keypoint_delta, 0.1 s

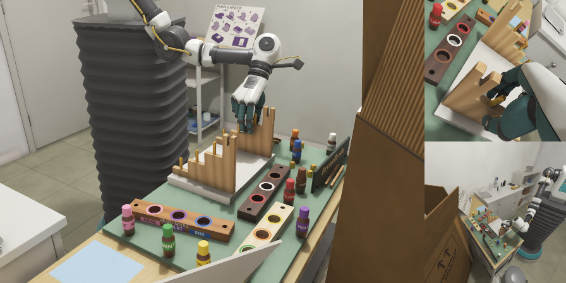R 109 400 925, 1 100 -2, -57 -1 -82, 25, tips 15 26 124, 24 67 126, 7 67 126, -10 41 63, -22 40 56. Base. Camera 513, 0 43 90, 100 0 0

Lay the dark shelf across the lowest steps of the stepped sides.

R501493500497501496502501503t500500500i500500500m500500500r500500502l500500501 B500500500
